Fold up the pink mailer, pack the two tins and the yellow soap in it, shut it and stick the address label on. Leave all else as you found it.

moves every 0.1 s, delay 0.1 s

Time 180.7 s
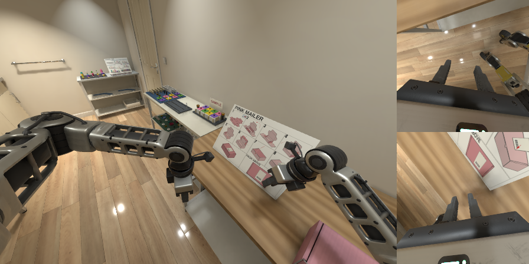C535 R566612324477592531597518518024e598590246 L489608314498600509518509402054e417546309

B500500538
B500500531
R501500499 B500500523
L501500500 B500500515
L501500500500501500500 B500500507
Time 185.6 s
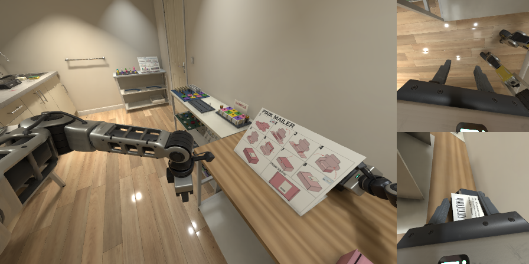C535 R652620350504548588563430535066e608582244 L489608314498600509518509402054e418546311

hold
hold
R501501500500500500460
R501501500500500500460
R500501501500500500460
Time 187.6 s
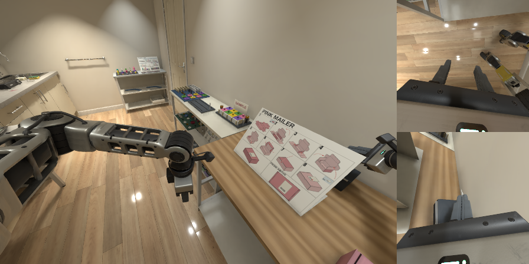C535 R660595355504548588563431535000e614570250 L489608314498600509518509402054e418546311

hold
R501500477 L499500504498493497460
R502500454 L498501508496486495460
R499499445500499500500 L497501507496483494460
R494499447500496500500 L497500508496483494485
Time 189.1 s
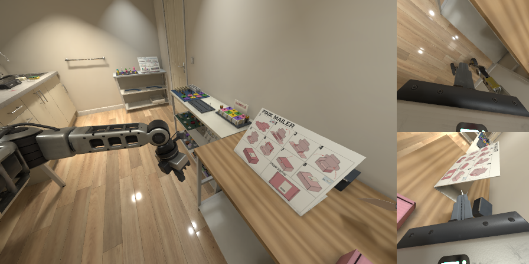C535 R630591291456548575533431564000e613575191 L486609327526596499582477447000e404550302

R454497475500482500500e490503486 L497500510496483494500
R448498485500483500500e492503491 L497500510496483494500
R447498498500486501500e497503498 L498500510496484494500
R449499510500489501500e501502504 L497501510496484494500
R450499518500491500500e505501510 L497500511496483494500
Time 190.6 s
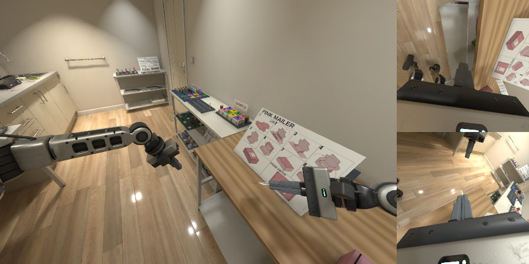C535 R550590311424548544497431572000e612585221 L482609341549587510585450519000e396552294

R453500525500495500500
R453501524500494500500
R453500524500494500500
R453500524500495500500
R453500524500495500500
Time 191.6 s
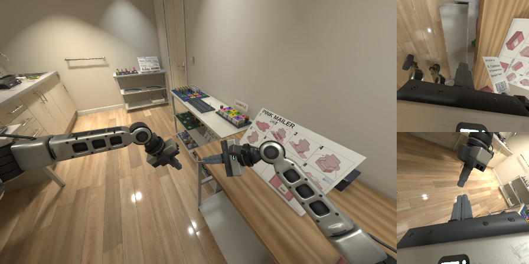C535 R506591333418548529484431570000e586590259 L482609341549587510585450518000e396552294

hold
hold
hold
hold
L499500499
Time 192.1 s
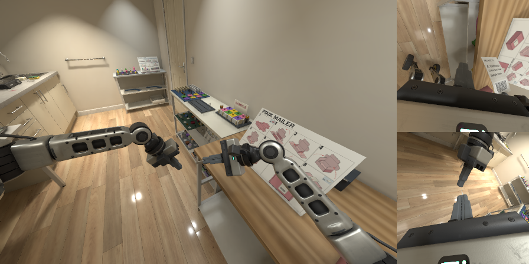C535 R506591333418548530484430570000e586590259 L482609341549587510585450518000e396552294

hold
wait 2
B500500499
B500500493
B500500485
B500500477
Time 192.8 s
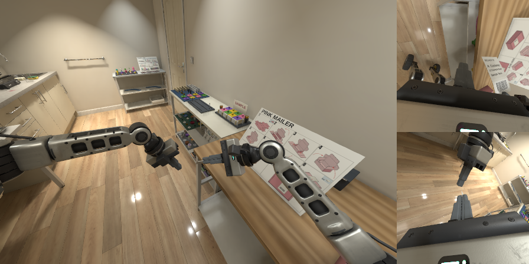C535 R506591333418548530484430570000e586590258 L482609340549587510585450518000e397552295

R501500500 L501500500 B500500470
B500500462
B500500455
B500500449
L501500500 B500500443
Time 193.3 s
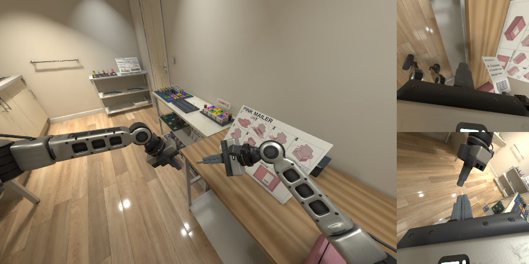C535 R506591333418548530484430570000e587590257 L482609340549587510585450518000e398552296

R501500500 B500500438
B500500433
B500500429
B500500425
B500500422
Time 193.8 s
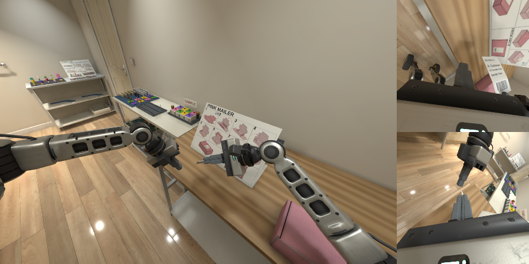C535 R507591333418548530484430570000e587590256 L482609340549587510585450518000e399552297

B500500421
B500500420
L500500500 B500500419
B500500419
B500500420
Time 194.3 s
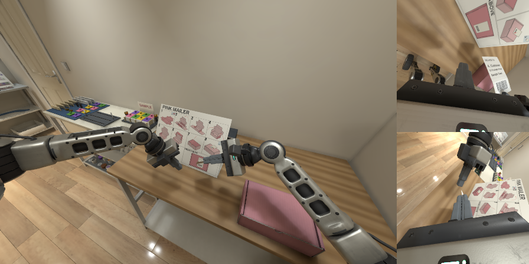C535 R507591333418548530484430570000e587590256 L482609340549587510585450518000e399552298

B500500422
B500500424
B500500428
B500500432
B500500437
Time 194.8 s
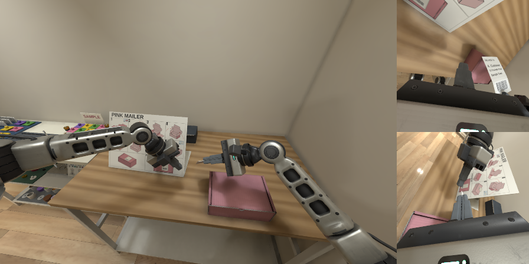C535 R507591333418548530484430570000e587590256 L482609340549587510585450519000e398552297

B500500442
B500500447
B500500453
R499500500 L499500500 B500500461
B500500468
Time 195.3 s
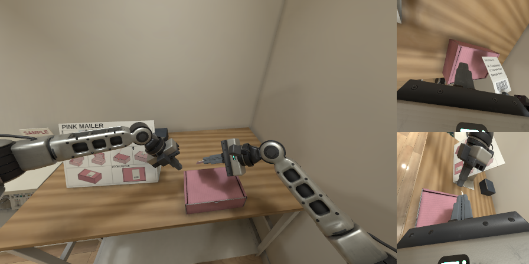C535 R507591333418548530484430570000e586590257 L482609340549587510585450518000e397552296

B500500475
B500500483
R499500500 L499500500 B500500491
hold
hold
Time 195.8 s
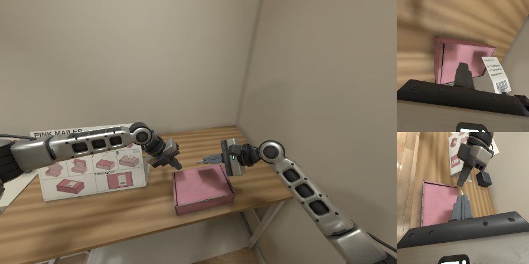C535 R506591333418548530484430570000e586590259 L482609340549587510585450519000e396552294

hold
hold
R497515500500499501500 L502502501
R495528500499497502500 L505504501
R497529499499498502500 L506504501
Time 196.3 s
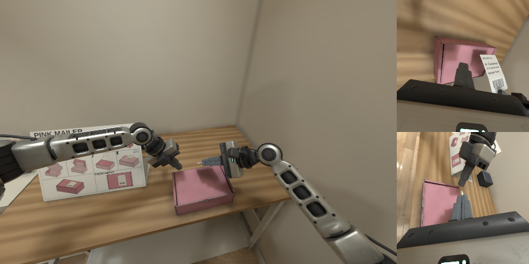C535 R505597333416547527484431570000e584592257 L483610341549587510585450518000e397552295

R500523496 L506504502500499500500
R502519491 L506504502
R503518487 L506504501
R503517487 L506504501
R503517488 L508504502
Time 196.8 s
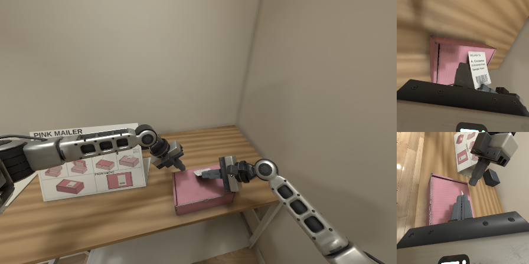C535 R506608328416547527484431570000e585596250 L486612341549587511585450519000e400554297

R502519489 L518507505
R502521491 L530510507
R502521494 L536511507
R502520495 L533512507
R501512497 L524514506
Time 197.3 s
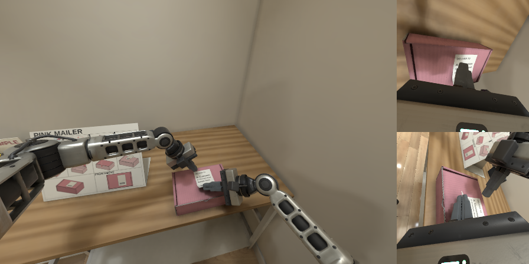C535 R507619324416547527484431570000e585599244 L501618345549587511585450519000e412559304

L514517504
L506518502
L502516500
L500510500
hold
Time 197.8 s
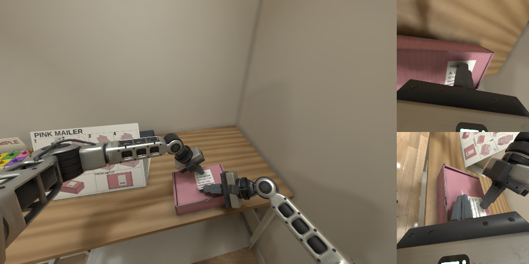C535 R507619324416546528484430569000e585599244 L506624346549586511584449519000e417563305

hold
R500503500499500499516
hold
R500501500499500500500
hold
R500499497
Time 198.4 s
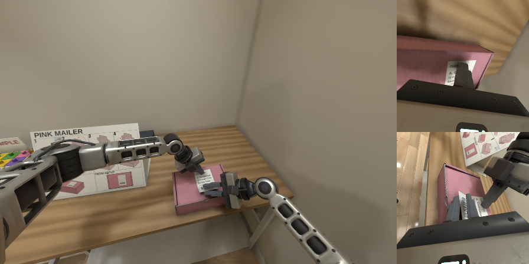C535 R507620324416547528484430570016e585599244 L505624346549586511584449519000e417563305

R502498493
R503497488
R504495485
R506488485
R509476485
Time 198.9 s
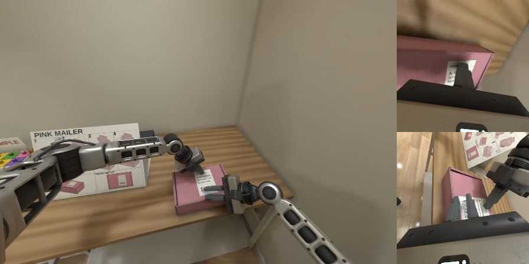C535 R508618317416547527484430570016e589599238 L505624346549586511584449519000e417563305

R517470489 L500503500
R528471496 L500494500e499494502
R536472501 L502489489e495492501
R539474503 L506490471e493496498
R530481502 L507499468e494501496
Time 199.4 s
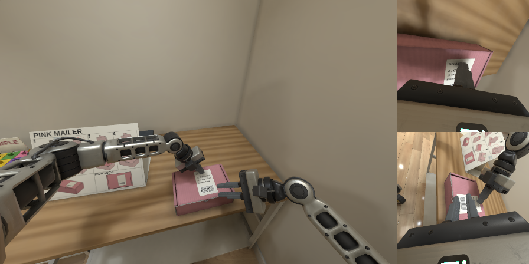C535 R523602314416547528484430570016e601592235 L506621342549587511584450519000e415561305

R514492501 L503508484
R503499501 L501512497
L500512500
L500509500
hold
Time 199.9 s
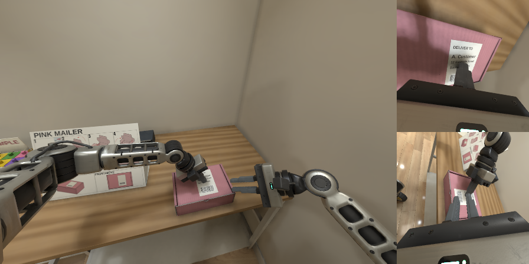C535 R529599314416547527484430570016e603591235 L508625336549586511584449519000e415563304

L499502500
L499493500
L502488490
L507490472
L507499470
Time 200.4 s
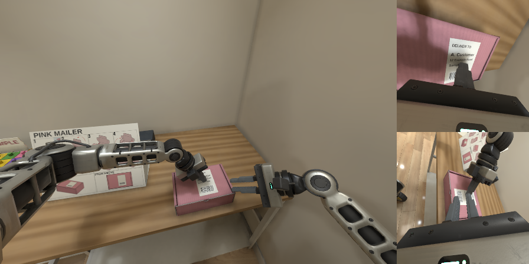C535 R528599314416547527484430570016e603591235 L508621332549587511584450519000e414563304

L503508485
L501512497
L500513500
L500509500
L499507500
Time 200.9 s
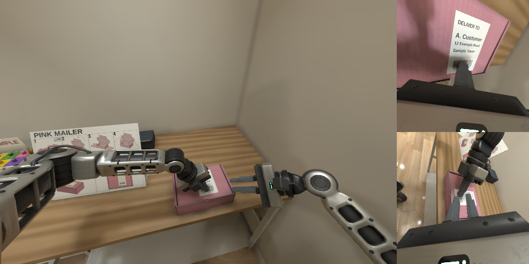C535 R528599314416547527484430570016e603591235 L510625327549586511584449519000e414565303

L499500500
L499486500e499491504
L500480500
L500488500
L500497500
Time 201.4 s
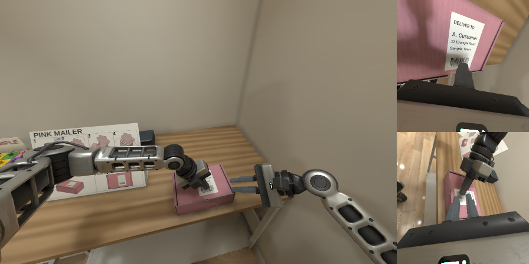C535 R528599314416547527484430570016e603591235 L510619326549587511584450519000e413562304

L500500500
hold
hold
hold
R500501500
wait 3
R500500500500500500534 L490484495500500500540
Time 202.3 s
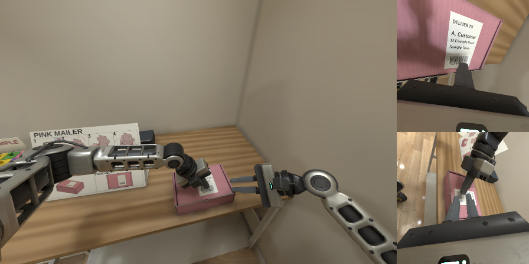C535 R528599314416547527484430570016e603591235 L510619326549587511584450519000e413562304

L480468488500500500540
L472468482500500500540
L467476478500500500516
L464479476
L464480475
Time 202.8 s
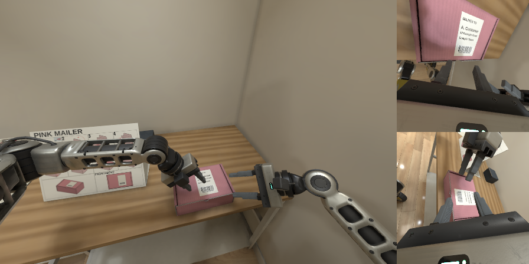C535 R528599314416547527484430570050e603591235 L496606318549586512584450519049e397553294

L464479475
L467481477
L480488486
L494496495
hold
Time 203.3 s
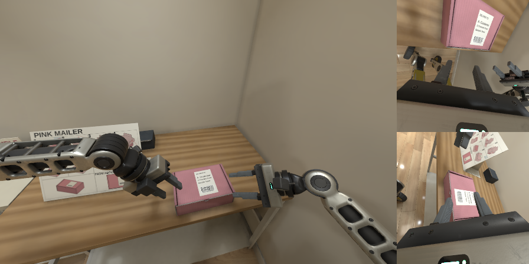C535 R529599314416547527484430570050e603591235 L481597307549586512584450519049e385545281

R500500500
hold
hold
hold
hold
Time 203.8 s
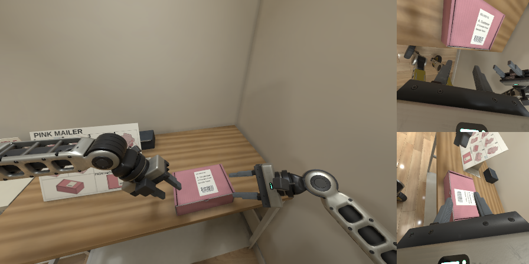C535 R528599314416547527484430570050e603591235 L481597307549587511584450519049e385545281

hold
hold
hold
hold
hold
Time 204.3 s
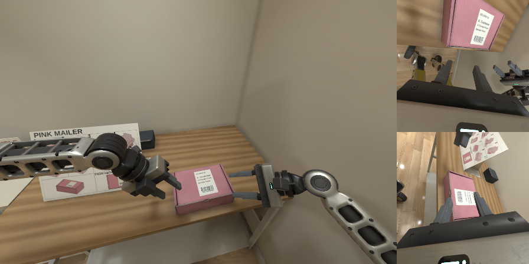C535 R528599314416547527484430570050e603591235 L481597307549587511584450519049e385545281

done
